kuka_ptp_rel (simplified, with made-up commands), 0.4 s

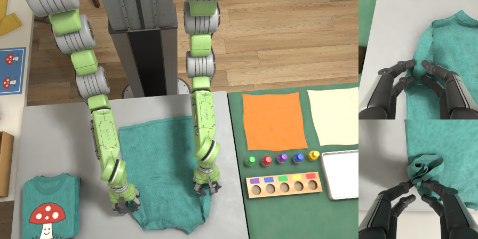R joints -10 5 19 66 156 77 74, 602 -118 30, 42 3 -91, -8 100 0, 13, tips 18 -14 147, 18 14 147, -18 14 146, -18 -14 146. L joints -2 -4 21 75 19 -79 120, 566 192 28, 42 3 -91, 8 -100 0, 12, tips 18 14 146, 18 -14 147, -18 -14 146, -18 14 147. Torso joints 805. Base. Camera 651 72 1179, -32 3 -95, 10 100 0

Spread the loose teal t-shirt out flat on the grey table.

R: PTP_REL {A1 2.72, A2 0.88, A3 -0.46, A4 -1.03, A5 1.56, A6 -0.89, A7 -2.67}
R: GRIP(12.8)
L: PTP_REL {A1 3.36, A2 1.21, A3 -0.42, A4 -1.31, A5 1.26, A6 0.81, A7 -3.93}
L: GRIP(12.6)
